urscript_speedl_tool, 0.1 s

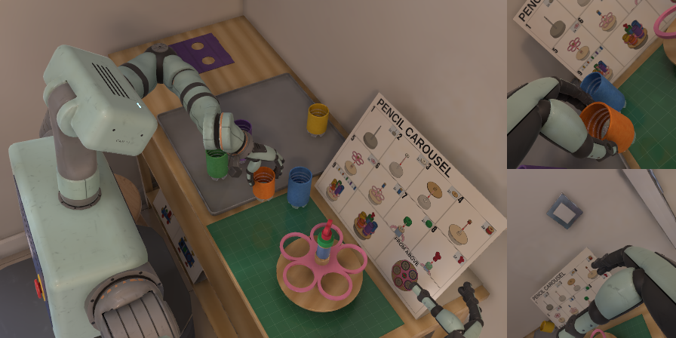R 290 749 414, -22 7 97, 91 37 18, 81, tips 13 -10 103, 18 89 104, 3 90 105. L 32 988 836, 3 100 -4, -91 1 -42, 50, tips 13 -8 105, 18 -69 105, 4 -71 105. Base. Camera 1116, 1 75 66, 100 -1 0

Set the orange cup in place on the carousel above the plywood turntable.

speedl(in_tool([0.000, 0.000, 0.000, 0.00, 0.00, 0.00]), a=5) # right
rq_move(0) # right
set_thumb([0.000, 0.000, 0.000]) # right
set_index([0.000, 0.000, 0.000]) # right
set_middle([0.000, 0.000, 0.000]) # right
speedl(in_tool([0.198, 0.090, -0.067, -0.02, 0.00, 0.60]), a=5) # left
rq_move(104) # left
set_thumb([0.000, 0.000, 0.000]) # left
set_index([0.000, 0.000, 0.000]) # left
set_middle([0.000, 0.000, 0.000]) # left
set_base([0.000, 0.000, 0.00])
